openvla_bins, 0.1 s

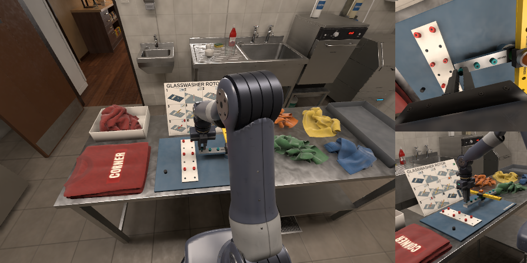R 22 75 783, 0 71 71, 100 -7 7, 13. Base. Head -6 45. Camera 706, 0 -71 -71

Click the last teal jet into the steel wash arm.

128 130 129 128 128 128 0 128 128 128 128 128
